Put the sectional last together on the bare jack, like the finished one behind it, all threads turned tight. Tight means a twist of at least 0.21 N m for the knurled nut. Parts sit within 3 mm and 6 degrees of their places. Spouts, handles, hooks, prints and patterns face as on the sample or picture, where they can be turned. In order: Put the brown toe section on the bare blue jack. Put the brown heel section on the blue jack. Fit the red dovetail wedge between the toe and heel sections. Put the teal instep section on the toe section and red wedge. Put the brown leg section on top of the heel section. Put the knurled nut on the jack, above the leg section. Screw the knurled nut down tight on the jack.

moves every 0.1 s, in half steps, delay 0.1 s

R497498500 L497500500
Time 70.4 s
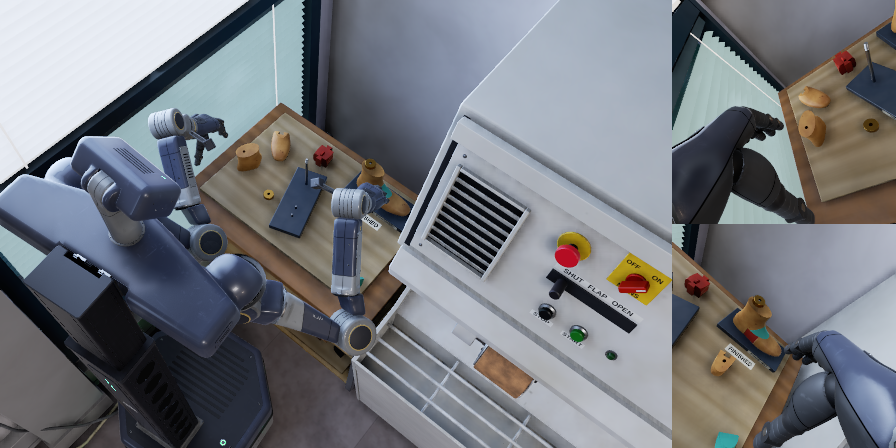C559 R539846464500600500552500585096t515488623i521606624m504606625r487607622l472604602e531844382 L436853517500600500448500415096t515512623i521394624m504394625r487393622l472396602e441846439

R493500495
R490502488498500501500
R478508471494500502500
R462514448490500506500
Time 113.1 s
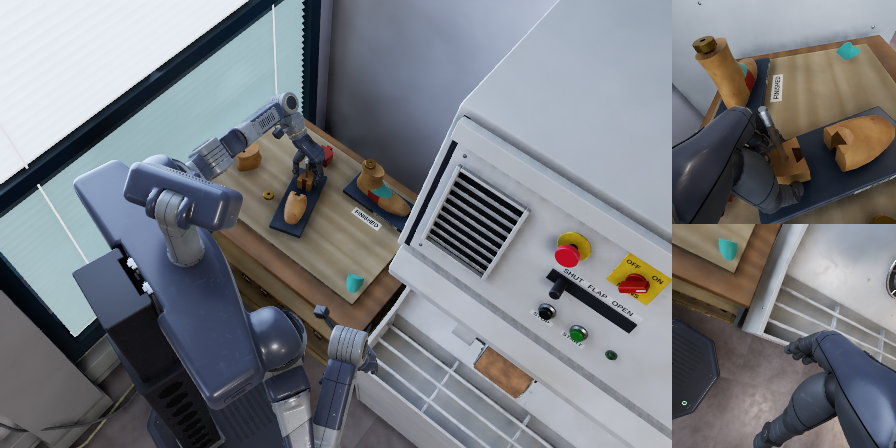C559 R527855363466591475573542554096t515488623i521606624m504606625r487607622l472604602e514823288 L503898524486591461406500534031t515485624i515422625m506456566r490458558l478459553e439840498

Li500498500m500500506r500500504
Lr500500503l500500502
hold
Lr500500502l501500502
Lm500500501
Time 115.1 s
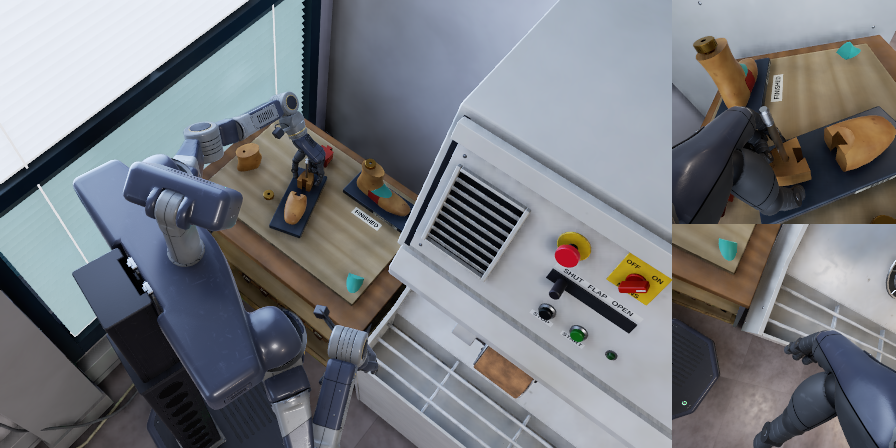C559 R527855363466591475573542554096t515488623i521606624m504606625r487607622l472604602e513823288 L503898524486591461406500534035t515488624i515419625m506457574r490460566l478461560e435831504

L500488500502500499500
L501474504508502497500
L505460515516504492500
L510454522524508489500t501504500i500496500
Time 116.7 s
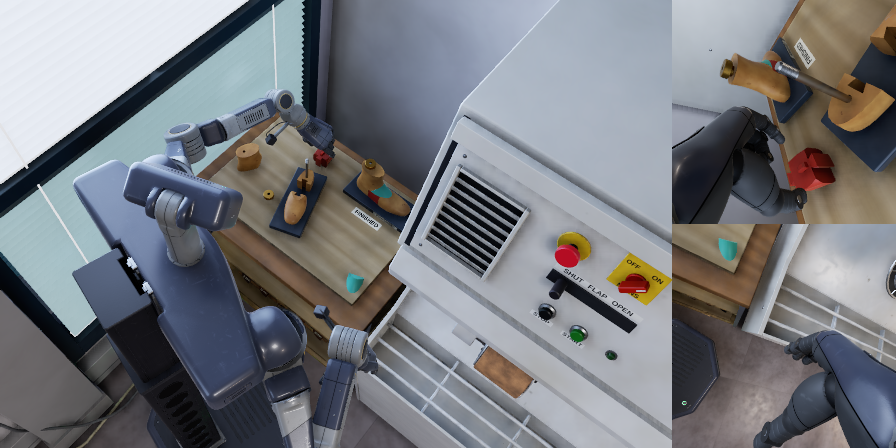C559 R527855363466591475573542554096t515488623i521606624m504606625r487607622l472604602e514823288 L514890547519594529416500555041t515491624i515415625m506457574r490460566l478461560e423833504

L504502511512504491500
L500500506507502495500
Le499496503
L499498498
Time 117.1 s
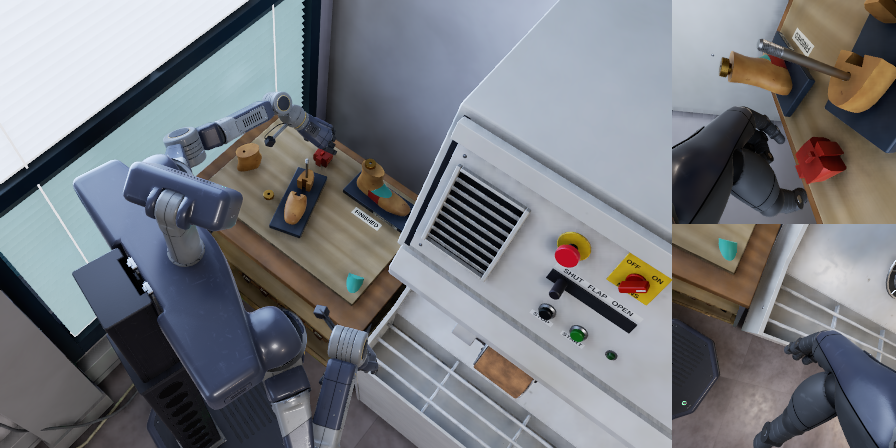C559 R527855363466591475573542554096t515488623i521606624m504606625r487607622l472604602e514823288 L515891551527588538419500559041t515491624i515415625m506457574r490460566l478461560e423835502

hold
hold
L499502498
L500508500
L500520500
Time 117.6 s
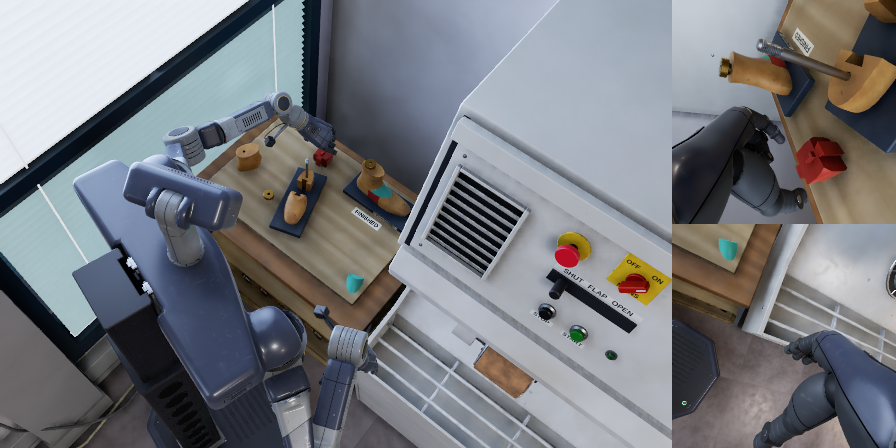C559 R527855363466591475573542554096t515488623i521606624m504606625r487607622l472604602e514823288 L516891551527588538419500559041t515491624i515415625m506457574r490460566l478461560e422834503

L499532498
L499534496
L497532499
L499526498
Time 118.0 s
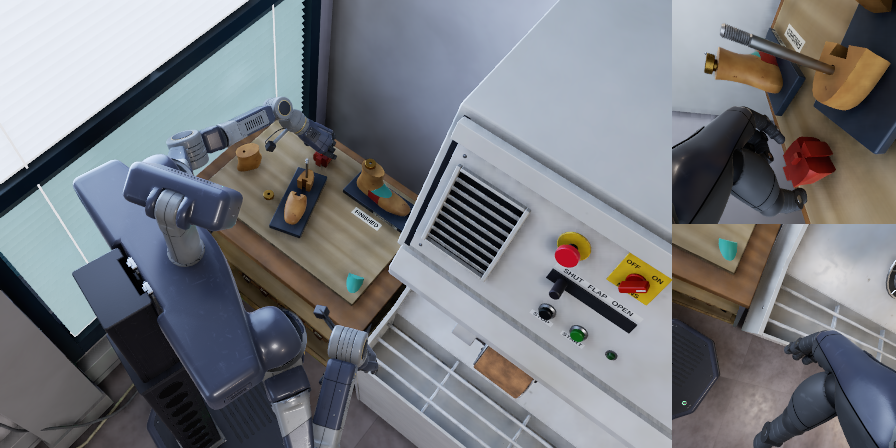C559 R527855363466591475573542554096t515488623i521606624m504606625r487607622l472604602e514823288 L516897551527588538419500559041t515491624i515415625m506457574r490460566l478461560e425837501

L499518498t500494500i500505500
L498510501t500493500i500511500
Li500506500
L499500498t500496500i500501500
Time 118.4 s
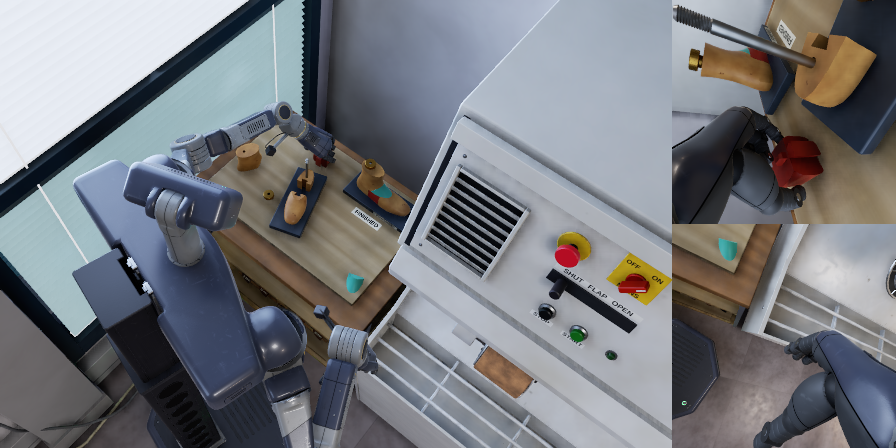C559 R527855363466591475573542554096t515488623i521606624m504606625r487607622l472604602e513823288 L516902551527588538419500559036t515488624i515418625m506457574r490460566l478461560e427839500

Lt500501500i500500501
Lt500495500i501507500m500500499r500500499l501499499
Lt501488499i502515498m500500497r500500497l501500497
Lt501483497i502518496l501500497
Li501516497m500500497r500500497l501500497
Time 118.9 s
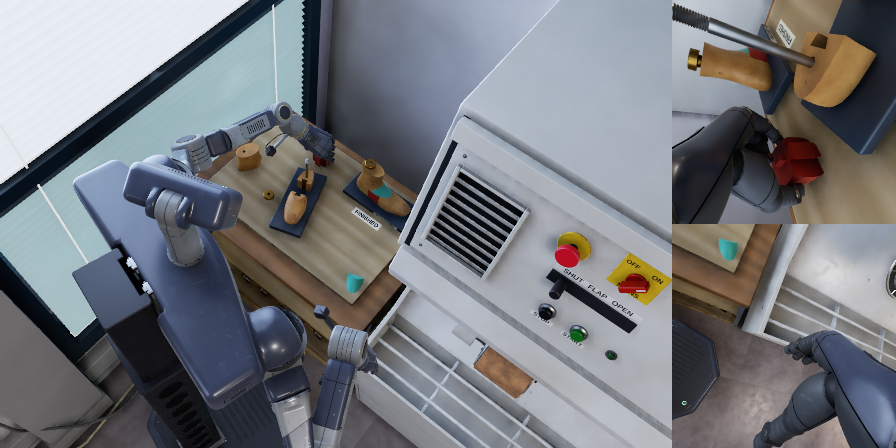C559 R527855363466591475573542554096t515488623i521606624m504606625r487607622l472604602e513823288 L516902551527588538419500559029t515484624i516424625m506457573r490459565l479461559e427839500

Lt501481497i501517497m500500497r500500497l501500497
Lt501482497m500500497
Lm500500497r500500497l500500498
hold
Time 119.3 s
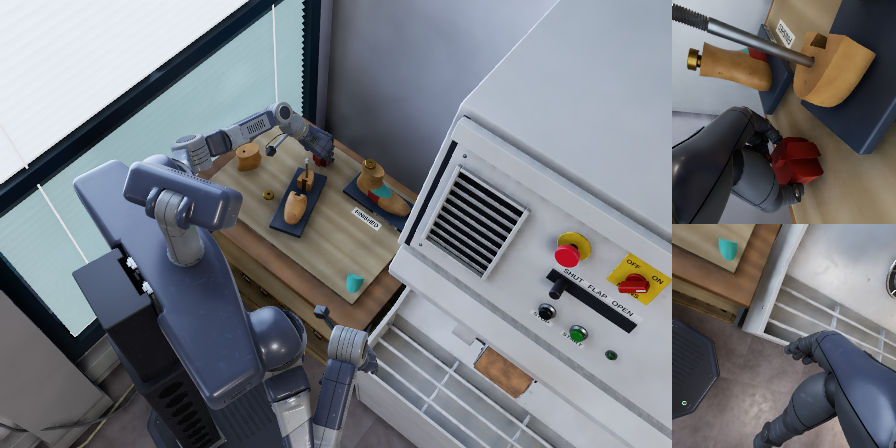C559 R527855363466591475573542554096t515488623i521606624m504606625r487607622l472604602e513823288 L516902551527588538419500559028t515483624i515425625m506457569r490460561l479461555e427839500

L497496499m500500497r500499497l500499498
L497490499
L499478498m500500497r500499498l500499498
L500454500e486480514
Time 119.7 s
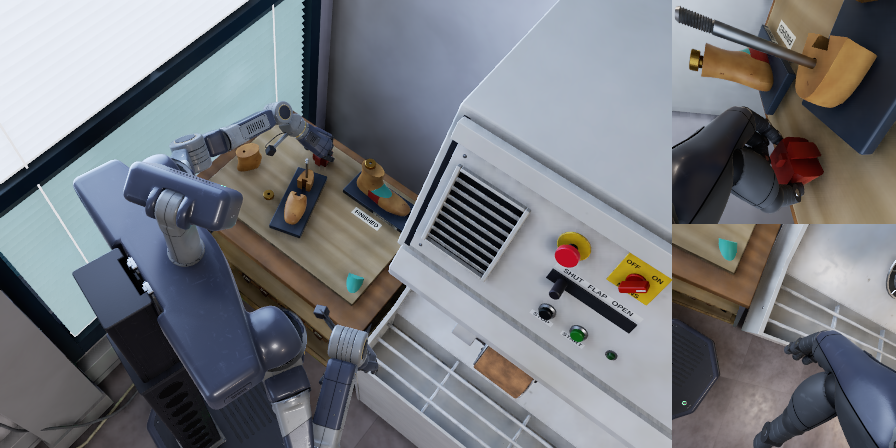C559 R527855363466591475573542554096t515488623i521606624m504606625r487607622l472604602e513823288 L516902551527588538419500559028t515484624i515425625m506456566r490459558l479460553e426838500

L498432501e481472518
L497418499m500499499r500499499l500499499e481468518
L498414494e478468516
L492414484500496500500e469470513
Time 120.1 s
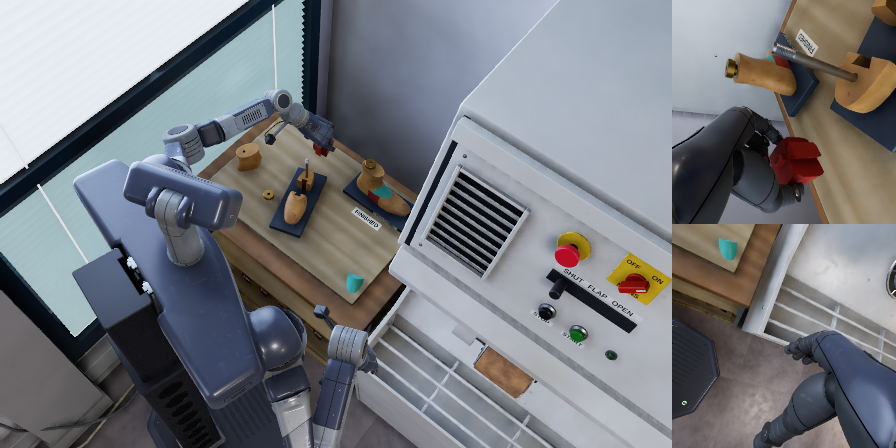C559 R527855363466591475573542554096t515488623i521606624m504606625r487607622l472604602e513823288 L516886551527588538419500559028t515484624i515425625m506456563r490458556l478459551e422833503

L487414469498494501500e458472509
L477418449497490499500e443476501
L470428430499486498500
L464438419500484500500
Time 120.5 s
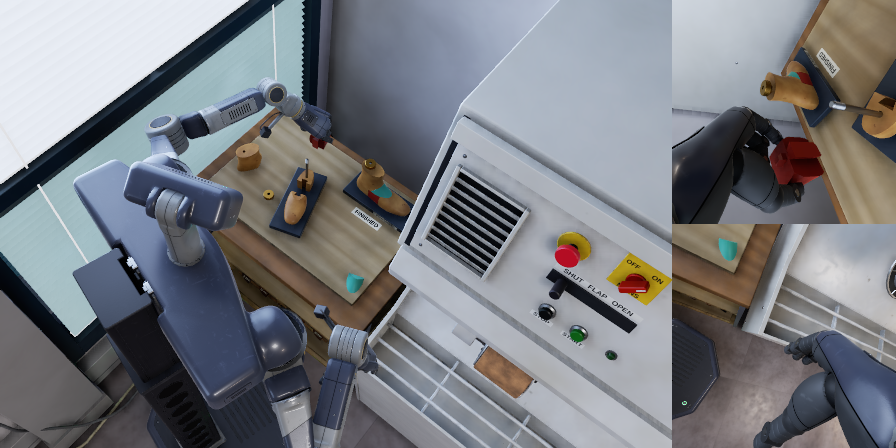C559 R527855363466591475573542554096t515488623i521606624m504606625r487607622l472604602e513823288 L512868542525588539415500553029t515484624i515425625m506456563r490458556l478459551e412827505

L464452411500484500500
L462474407498484501500e443496478
L463496409498484501500e450506473
L470522428498486501500e464522471
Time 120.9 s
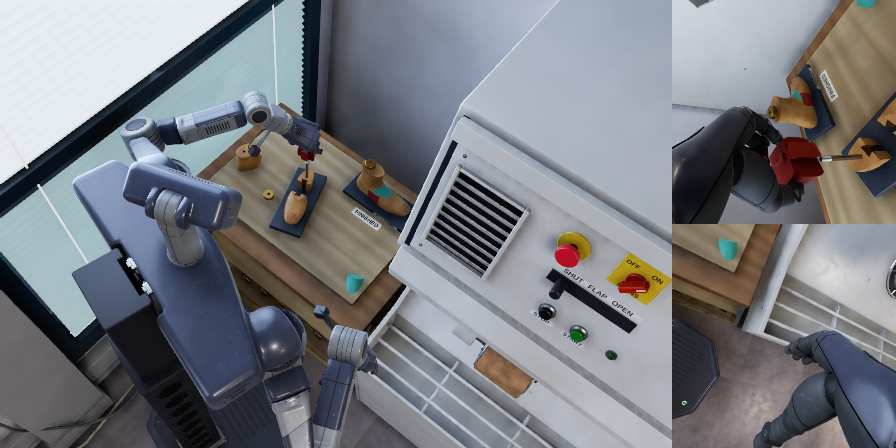C559 R527855363466591475573542554096t515488623i521606624m504606625r487607622l472604602e514823288 L503860523519588543409500542029t515484624i515425625m506456563r490458556l478459551e398825501

L480542450497490499500e476532470
L490554472e488532472
L496560489e496530478
L499562496e500528481
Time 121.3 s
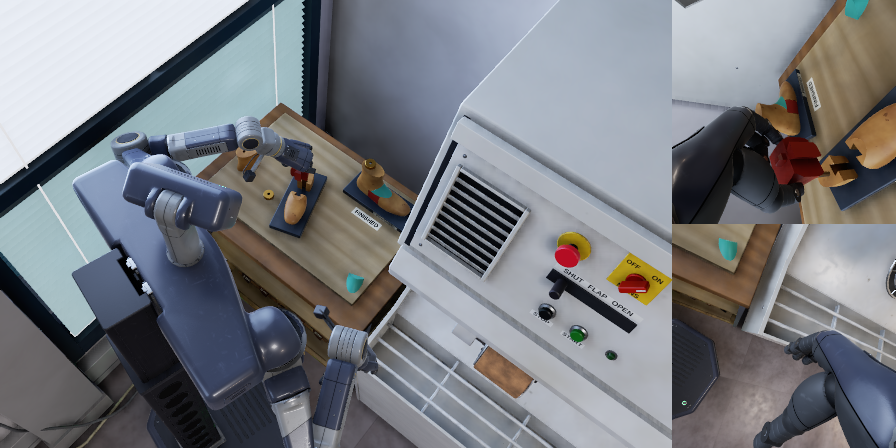C559 R527855363466591475573542554096t515488623i521606624m504606625r487607622l472604602e514823288 L500870514517589543407501536029t515484624i515425625m506456563r490458556l478459551e392831494

L497560499e502526482
L497550499e501520485
L499538498e502516489
L499522498e502510493
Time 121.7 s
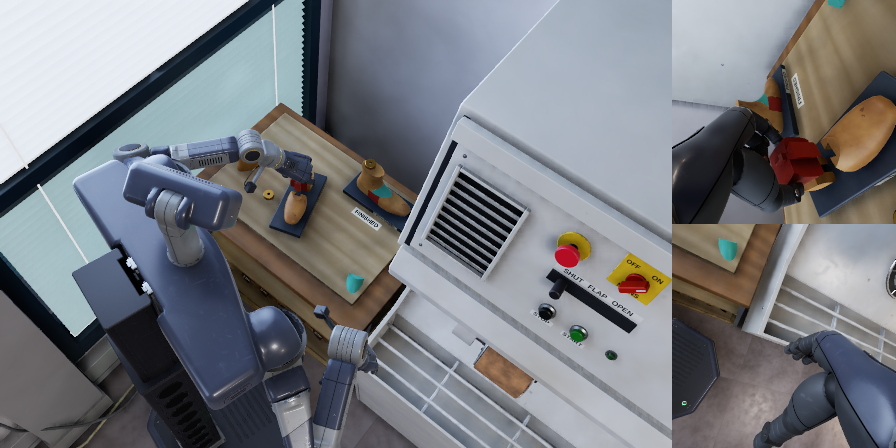C559 R527855363466591475573542554096t515488623i521606624m504606625r487607622l472604602e514823288 L500883514517589543407501536029t515484624i515425625m506456563r490458556l478459551e391837490

L497510499e501504497
L497502499e499502498
hold
hold
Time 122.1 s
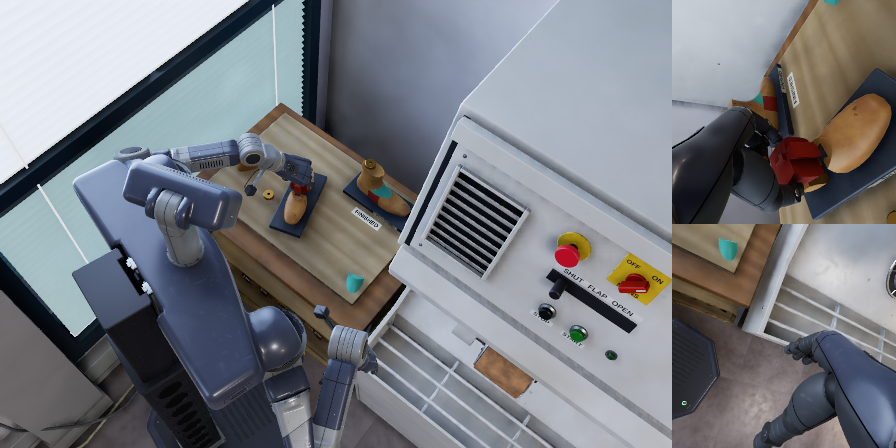C559 R527855363466591475573542554096t515488623i521606624m504606625r487607622l472604602e514823288 L499885514517589543407501537029t515484624i515425625m506456563r490458556l478459551e392839489

L499502498
L500506500
L500506500501498502500
L499506498
L497506499500500500500
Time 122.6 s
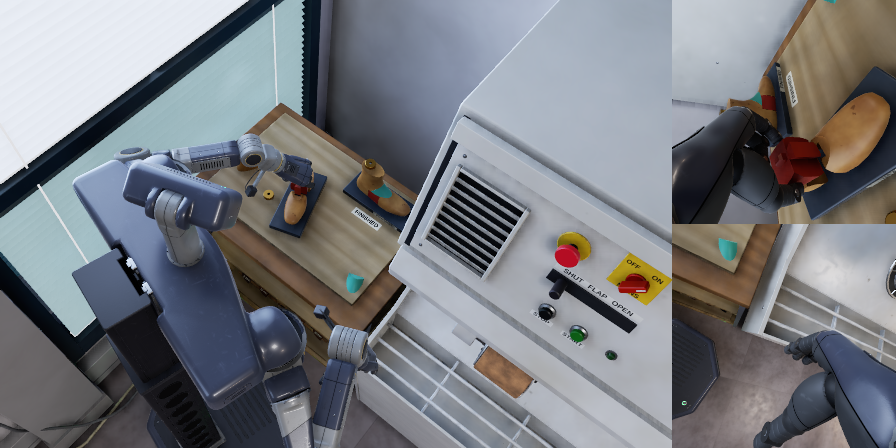C559 R527855363466591475573542554096t515488623i521606624m504606625r487607622l472604602e514823288 L500886514517589543407500536029t515484624i515425625m506456563r490458556l478459551e392839489

L497506499
hold
hold
hold
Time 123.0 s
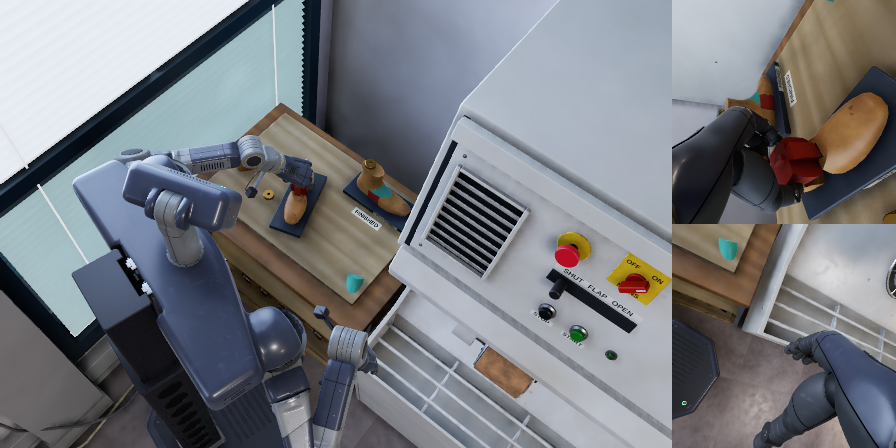C559 R527855363466591475573542554096t515488623i521606624m504606625r487607622l472604602e514823288 L500887514517589543407500536028t514483624i515425625m506456563r490458556l478459551e392840488

L497504499t502478496i503522495r499499500
L497506499t502477495i503523494
L497512499
L497516499
L497514499
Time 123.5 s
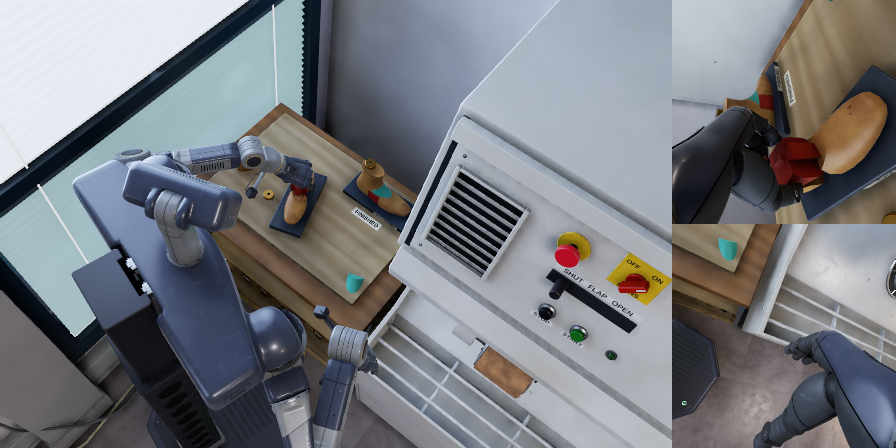C559 R527855363466591475573542554096t515488623i521606624m504606625r487607622l472604602e514823288 L500888514517589543407500536028t514483624i515425625m506456563r490457556l478459551e392840488

L497512499
hold
hold
hold
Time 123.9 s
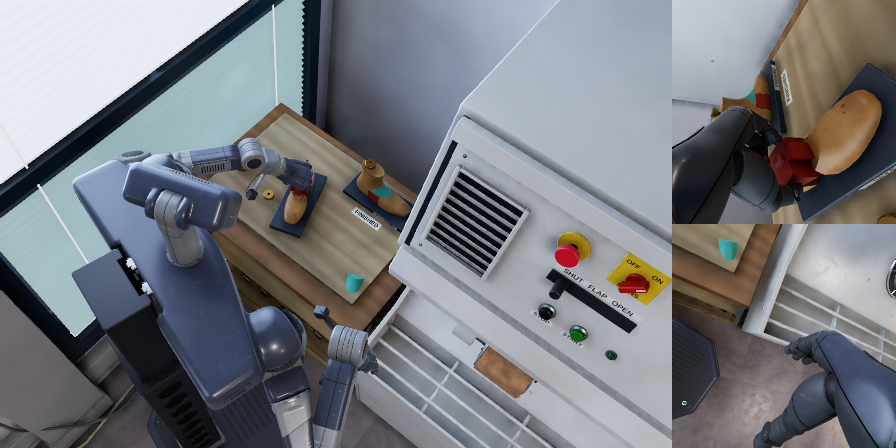C559 R527855363466591475573542554096t515488623i521606624m504606625r487607622l472604602e514823288 L500890514517589543407500536028t514483624i515425625m506456563r490457556l478459551e392841488

L497508499
L497514499
L497526499
L497536497
L496536495
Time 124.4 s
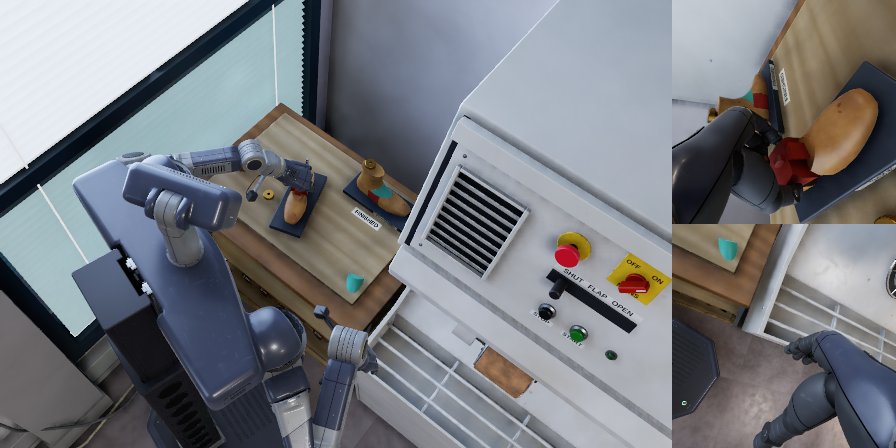C559 R527855363466591475573542554096t515488623i521606624m504606625r487607622l472604602e514823288 L500893514517589543407500536028t514483624i515425625m506456563r490457556l478459551e393842487

L497530497t504476495i503522495
L497520497
L497512497
L497512497
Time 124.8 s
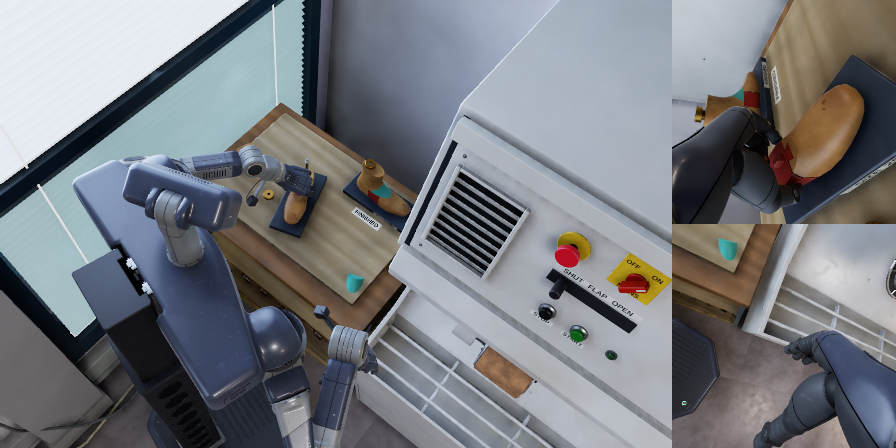C559 R527855363466591475573542554096t515488623i521606624m504606625r487607622l472604602e514823288 L500898514517588543407500536028t514483624i514425625m506456563r490457556l478459551e393843485

hold
L498506501
L499502503t504482497i503517497
Lt501494499i501506499
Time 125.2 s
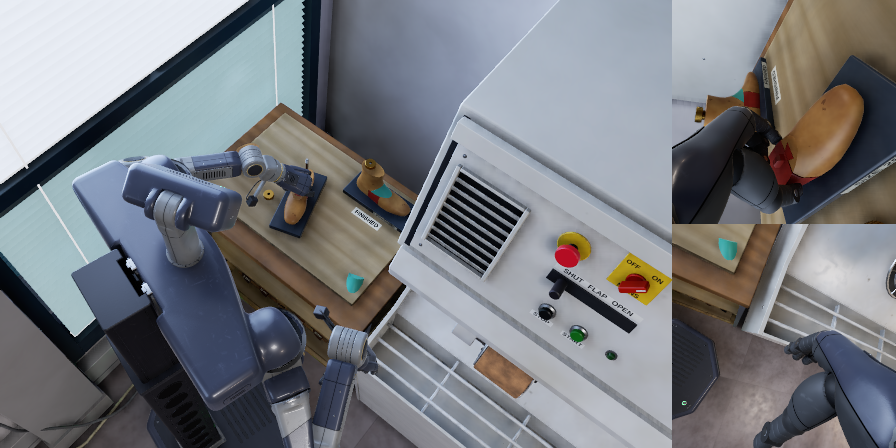C559 R527855363466591475573542554096t515488623i521606624m504606625r487607622l472604602e514823288 L500898514517589543407500536028t514483624i514425625m506456563r490457556l478459551e393843485

Lt499501500i499499500
Lt499502500i499498500
Lt499503500i500497500
Lt500504500i500496500
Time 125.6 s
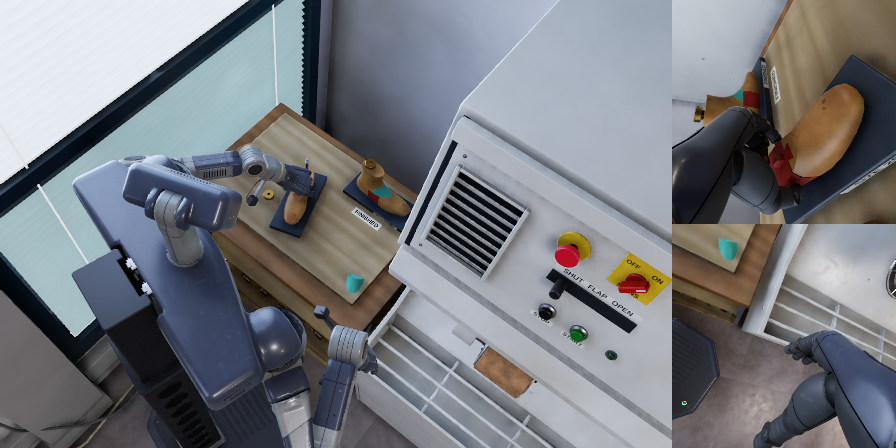C559 R527855363466591475573542554096t515488623i521606624m504606625r487607622l472604602e514823288 L500898514516589543407500536032t513486624i514423625m506456563r490457556l478459551e393843486

Lt501504500i501494500m500501505r500501502l500500503
Lm500500506r500502506l500501503
Lm500500506r500501504l501502505
L499498498m500500506l501501503
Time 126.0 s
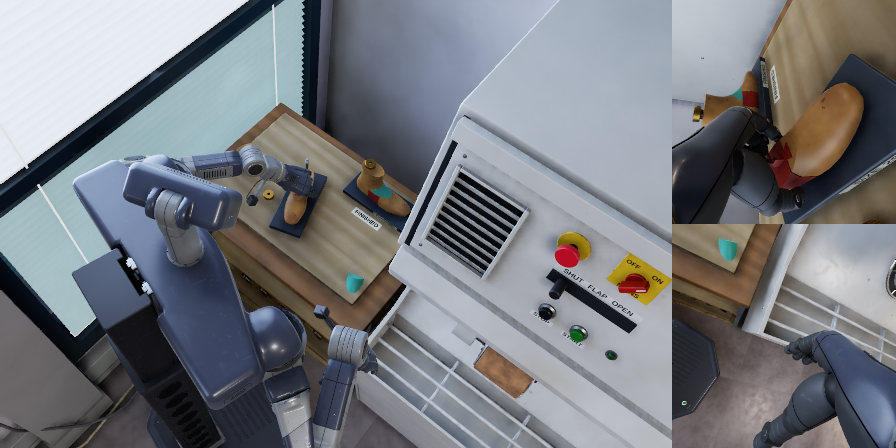C559 R527855363466591475573542554096t515488623i521606624m504606625r487607622l472604602e514823288 L500898514516589543407500536038t514490624i515417625m506456568r490459560l478459554e393843486

Lt501500500r500500502
Lm500500503l500500502
Lr500500502
Lm500500501r500500502l500500502
Lr500500502
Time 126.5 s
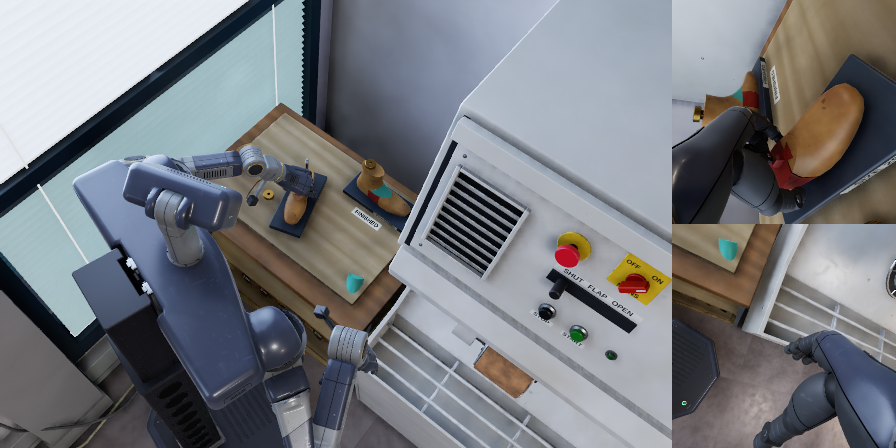C559 R527855363466591475573542554096t515488623i521606624m504606625r487607622l472604602e514823288 L500898514516589543407500536039t515490624i515417625m506456574r490459564l478460558e393843486

Lr500500502l501500501
Ll501500501
L497498499r500501501
L497490499l500501501
L499478498
L505456490
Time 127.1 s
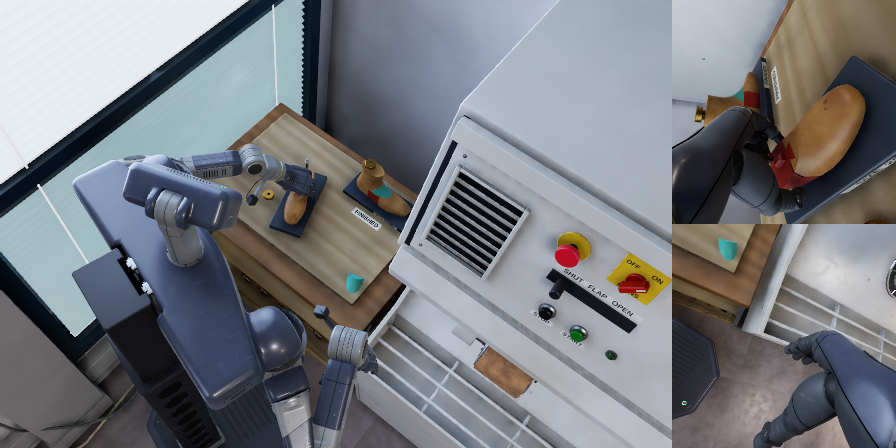C559 R527855363466591475573542554096t515488623i521606624m504606625r487607622l472604602e514823288 L499897514516589543407500536039t515490624i515417625m506456574r490460566l479461559e393843486

L515440476t500499500i500501500
L529450451t500493500i501507500m500500499l501500499
L541468430t500499500i500501500m500500501l501500500
L549488418t500500501i500500501m500500501
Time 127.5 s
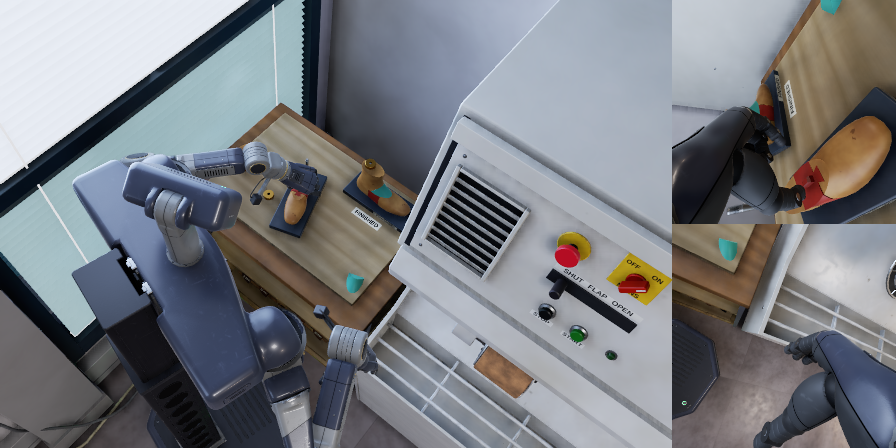C559 R527855363466591475573542554096t515488623i521606624m504606625r487607622l472604602e514823288 L504886506516589543407500536033t515486624i515420625m506456574r490460566l479461559e395843487

L552504415498498501500i500498500
L552514413
L552518413m500500499
L552518413
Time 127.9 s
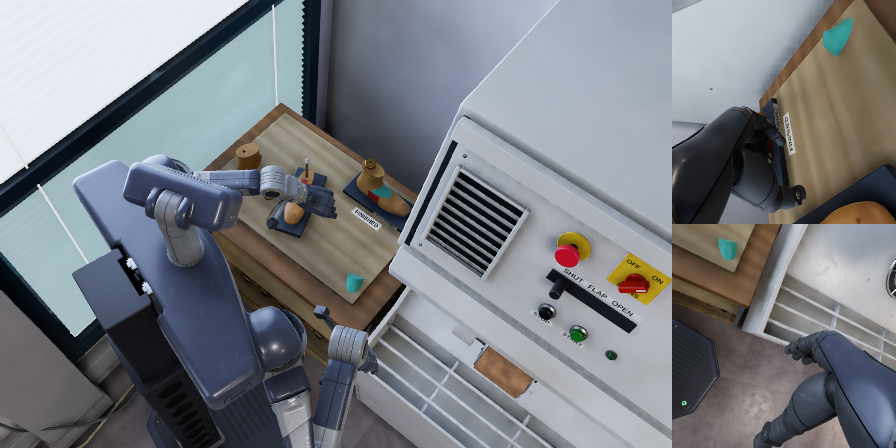C559 R527855363466591475573542554096t515488623i521606624m504606625r487607622l472604602e514823288 L516888487516589542406500535036t515488625i515419625m506456575r490460566l479461560e407852484

L550518416
L550518416500498500500
L550518414e566522472
L550518414e567514478
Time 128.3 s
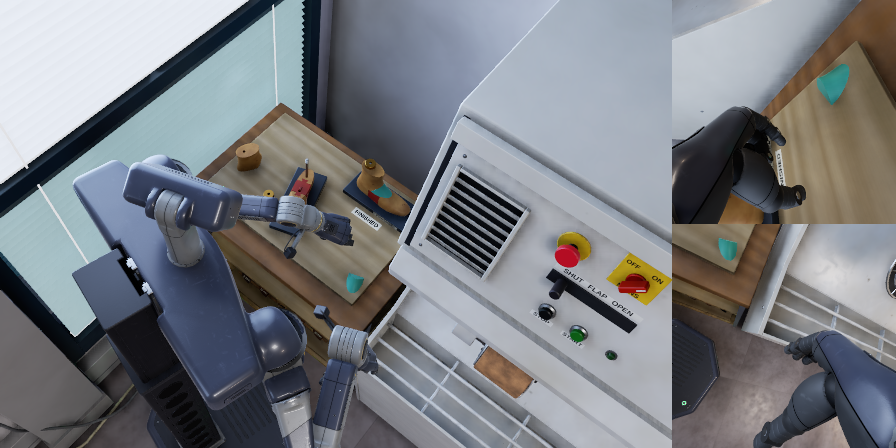C559 R527855363466591475573542554096t515488623i521606624m504606625r487607622l472604602e514823288 L528892468515589542406499534036t515488625i515419625m506456574r490460566l479461560e421860477

L549516418499500498500e567508480
L544514427e562502484
L534512441499500498500e554498489
L521508463
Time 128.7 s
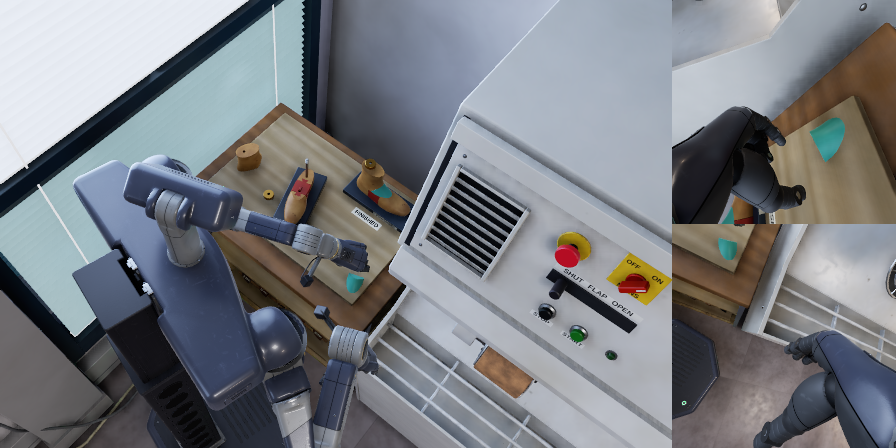C559 R527855363466591475573542554096t515488623i521606624m504606625r487607622l472604602e514823288 L539896451514590542406499534036t515488625i515419625m506456574r490460566l479461560e436862473

L508504482
L502500493
hold
hold
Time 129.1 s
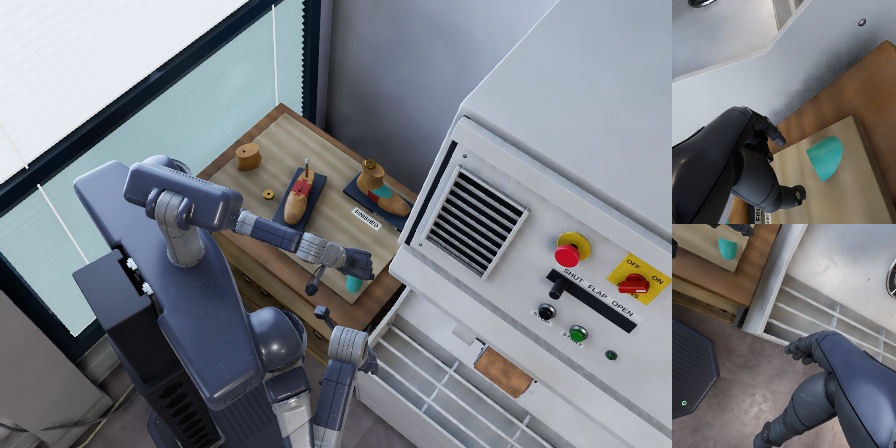C559 R527855363466591475573542554096t515488623i521606624m504606625r487607622l472604602e514823288 L541897447515590542406500533036t515488625i515419625m506456574r490460566l479461560e441861472

hold
hold
hold
L496500501
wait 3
L496504499498500501500
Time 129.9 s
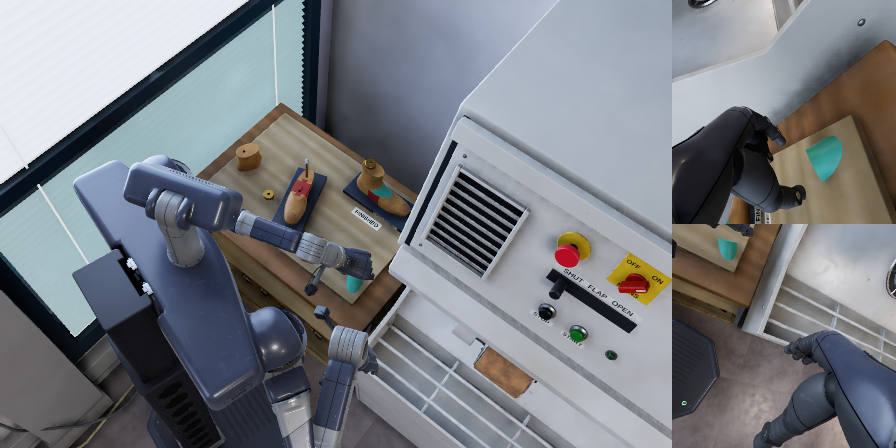C559 R527855363466591475573542554096t515488623i521606624m504606625r487607622l472604602e514823288 L541897447515590542406500534036t515488625i515419625m506456574r490460566l479461560e441862472

L494514500
L496528499
L498536501
L498534501
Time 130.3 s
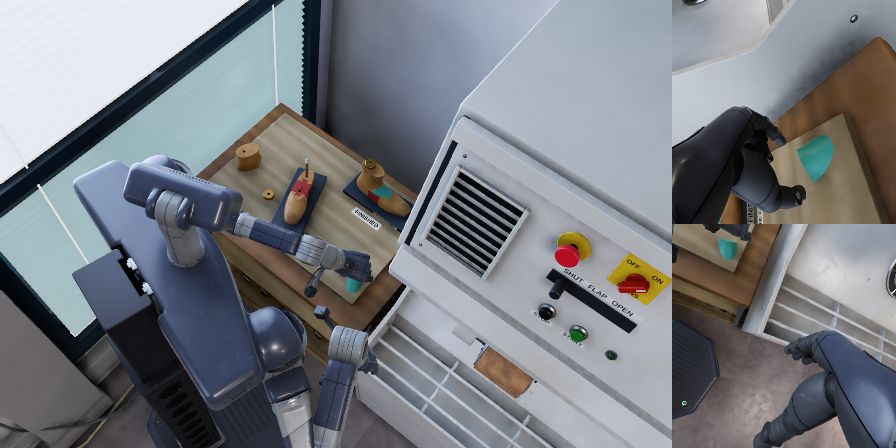C559 R527855363466591475573542554096t515488623i521606624m504606625r487607622l472604602e514823288 L540901447515590541406500534036t515488625i515419625m506456574r490460566l479461560e440862470

L497528499t500496499i500504500
L497518499t500494499i500507500
L496508501i500505500l500499499
Lt500498500l500499500
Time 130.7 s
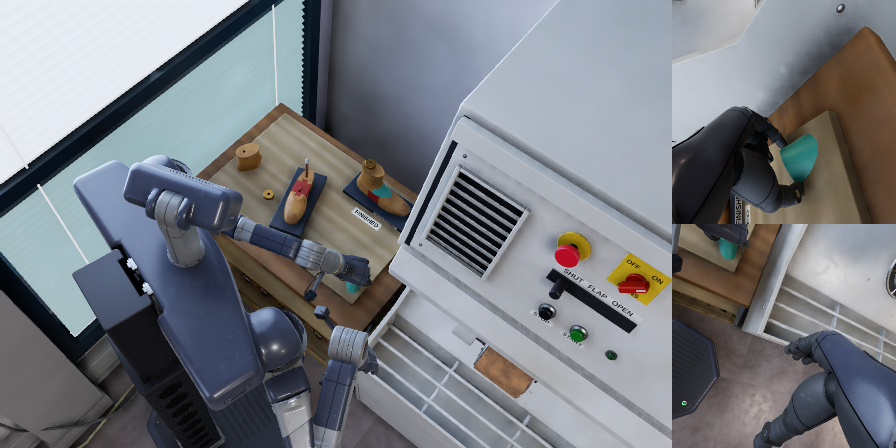C559 R527855363466591475573542554096t515488623i521606624m504606625r487607622l472604602e514823288 L540907447515590541406500534029t515484624i515423625m506456574r490460566l479461560e438863469

L498500501t500497500i500505500
Lt500497500
Lt500500501i500502500
Lt501496500i501504500
Lt501492499i501508499m500500497r500500497l500500498
Lt501491498i501510498
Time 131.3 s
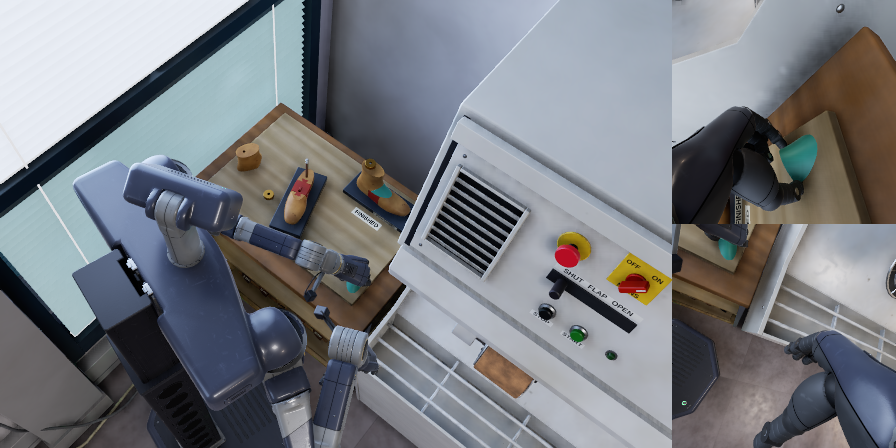C559 R527855363466591475573542554096t515488623i521606624m504606625r487607622l472604602e514823288 L540907447515590541406500534027t515482625i515424626m506456574r490460566l479460559e438863469

Lt501490498i501511498m500500497r500500497l501500497
Lm500500497r500500497
Lm500500497l501499498
Lm500500497r500500497l500500498
L496500501
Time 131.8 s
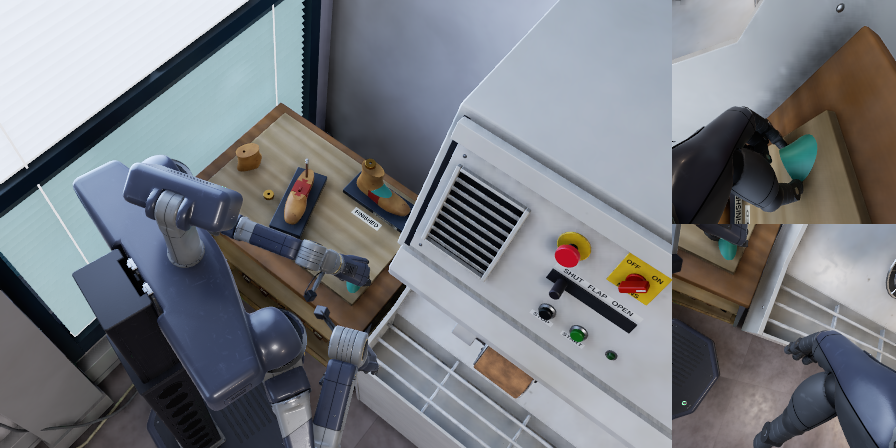C559 R527855363466591475573542554096t515488623i521606624m504606625r487607622l472604602e514823288 L540907447515590541406500534026t515481624i515425625m506456569r490460561l479460556e438864469

L493492509m500500497r500499497l500500498
L484480521
L473460542t500490499m500500497r500499498l500499498e468494518
L461442563e458490530
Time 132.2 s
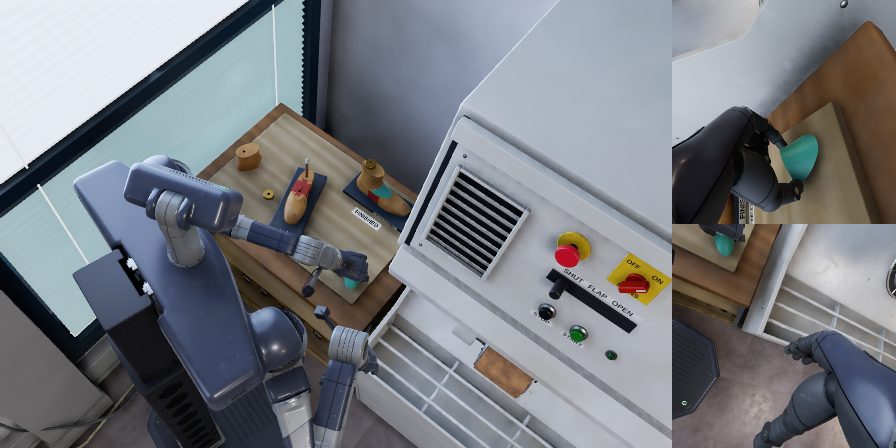C559 R527855363466591475573542554096t515488623i521606624m504606625r487607622l472604602e514823288 L538904450515590541406500534026t515481624i515426625m506456565r490459558l478460553e436864469

L454432574
L452432575m500499499r500499499l500499499
L449440578499502503500
L448452585
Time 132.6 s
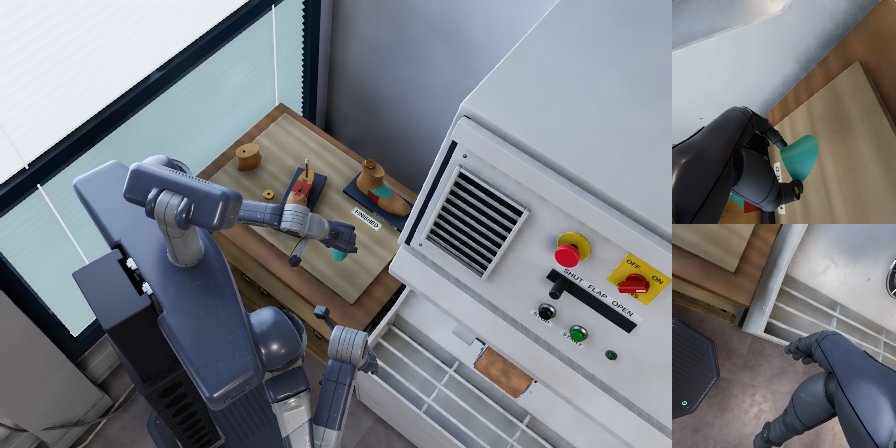C559 R527855363466591475573542554096t515488623i521606624m504606625r487607622l472604602e514823288 L529890467515590541406500534026t515481624i515426625m506456563r490458557l478459552e426861475

L445472588r500498499
L443488591e432468524
L442496591500500500500e432464524
L442498591
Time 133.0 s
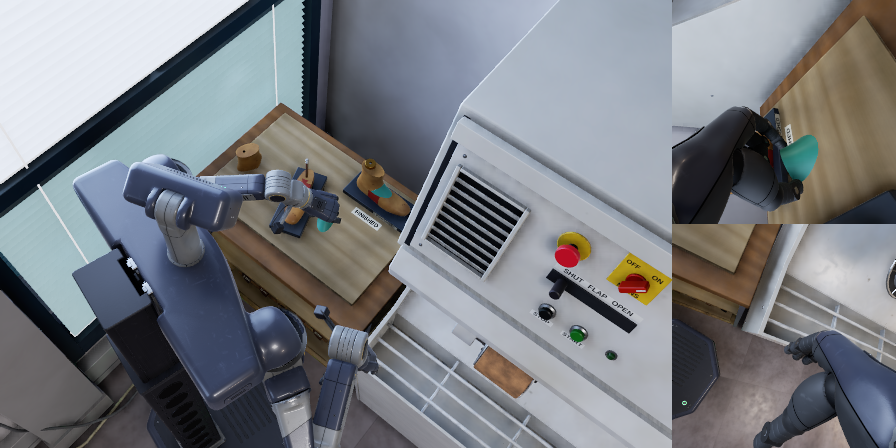C559 R527855363466591475573542554096t515488623i521606624m504606625r487607622l472604602e514823288 L516884486515590541406500535026t515481624i515426625m506455563r490457556l478458551e412855482

L443500591
L445500590
L450506580
L458512566
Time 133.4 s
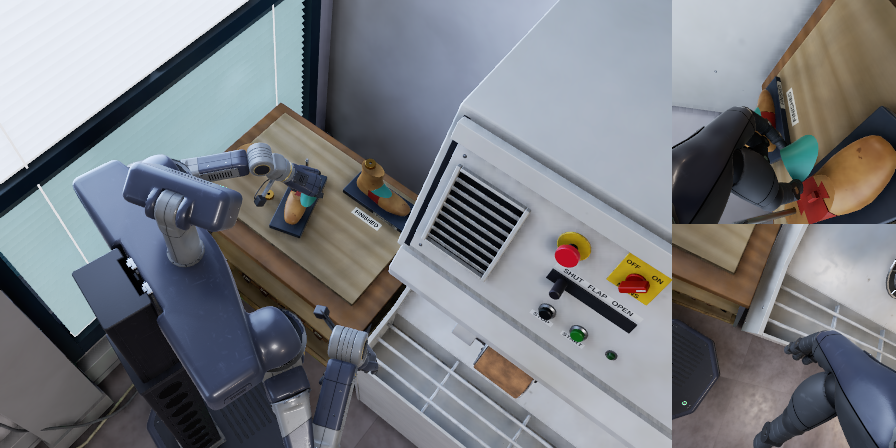C559 R527855363466591475573542554096t515488623i521606624m504606625r487607622l472604602e514823288 L504885507515590541406500535026t515481624i515426625m506455563r490456556l478458551e399847486

L473514542
L486512520
L494506506
hold
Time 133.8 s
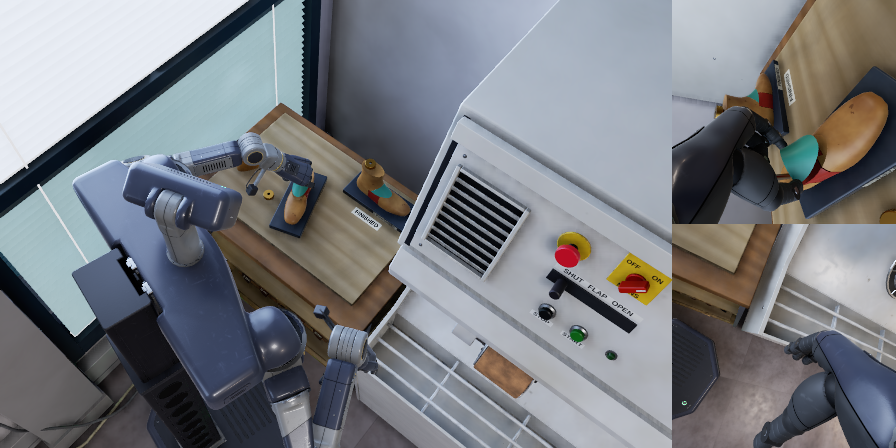C559 R527855363466591475573542554096t515488623i521606624m504606625r487607622l472604602e514823288 L499888515515590540406500535026t515481624i515426625m506455563r490456556l478458551e394844486

hold
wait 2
L501498497500502500500
hold
hold
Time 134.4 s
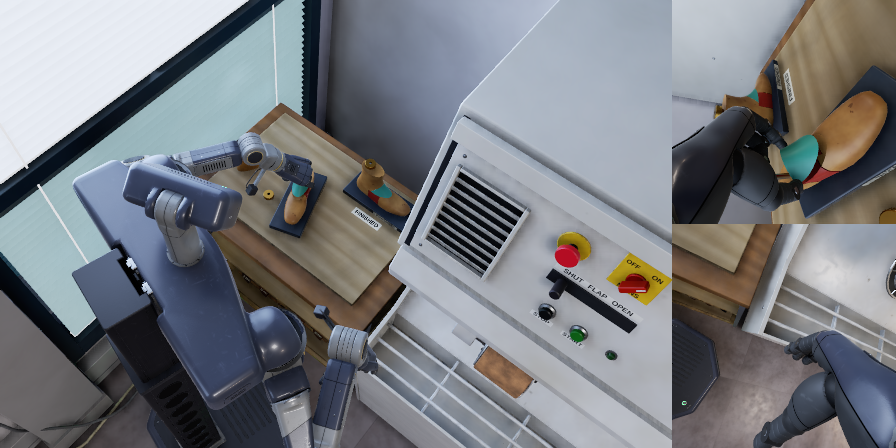C559 R527855363466591475573542554096t515488623i521606624m504606625r487607622l472604602e514823288 L499888515515590540406500535026t515481624i515426625m506455563r490456556l478458551e394844486

hold
L499502498498500501500
L501504497494498502500
L501504497
L499506498
